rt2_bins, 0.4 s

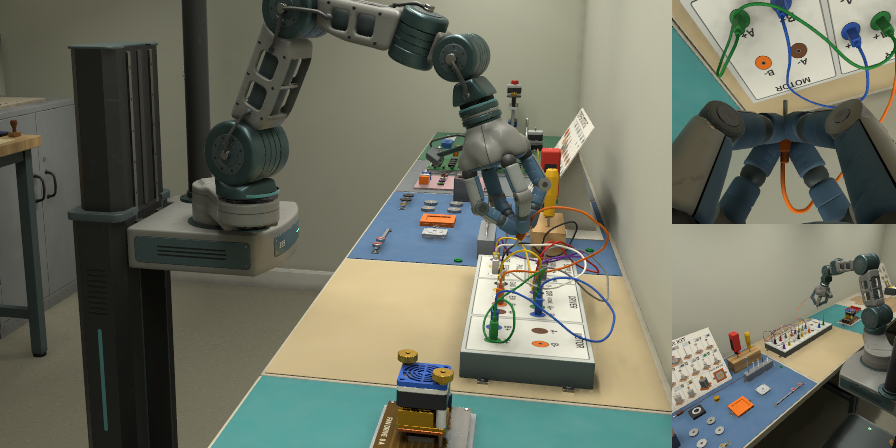R 617 -281 214, 36 -9 -93, 85 43 29, 7, tips 0 -8 155, 9 0 155, 0 18 154, -17 0 155. Base. Camera 617 -1551 525, -21 95 -24, 98 22 1

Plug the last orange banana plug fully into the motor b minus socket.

0 150 102 68 116 115 143 255 128 128 128 128 128 128 128 128 128 128 128 128 128 128 128
